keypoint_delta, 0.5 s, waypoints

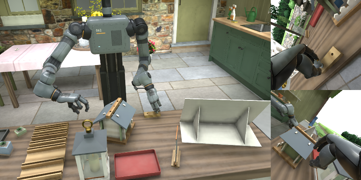R -305 605 925, 40 92 0, 91 -40 -7, 40, tips 17 19 124, 26 75 125, 6 75 124, -13 40 67. L 114 767 1164, 37 93 4, -12 0 99, 26, tips 17 -24 124, 25 -65 125, 6 -68 125, -13 -40 66. Base. Camera 1640, -2 47 88, 100 3 0

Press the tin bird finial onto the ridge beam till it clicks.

Rt500500500i500500499r500500500 L500500500501500492499500508t500499500i500505500m500511500r500500500 B500500500
